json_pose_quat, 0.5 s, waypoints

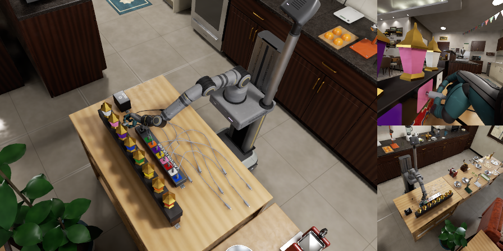R 723 -176 95, 72 -24 -65, -2 -95 32, 3, tips 14 26 90, 17 46 93, 5 38 53. Base. Camera 1068 813 1444, -38 -47 -80, -82 57 5
{"arm": {"position": [0.723, -0.176, 0.095], "rotation": [0.153, 0.908, 0.052, 0.387], "gripper": 0.003, "thumb": [0.014, 0.026, 0.090], "index": [0.017, 0.046, 0.093], "middle": [0.005, 0.038, 0.053]}, "base": [0.000, 0.000, 0.000]}

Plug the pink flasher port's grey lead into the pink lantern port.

{"arm": {"position": [0.723, -0.176, 0.094], "rotation": [0.152, 0.910, 0.056, 0.381], "gripper": 0.000, "thumb": [0.016, 0.036, 0.086], "index": [0.018, 0.036, 0.087], "middle": [0.005, 0.037, 0.054]}}
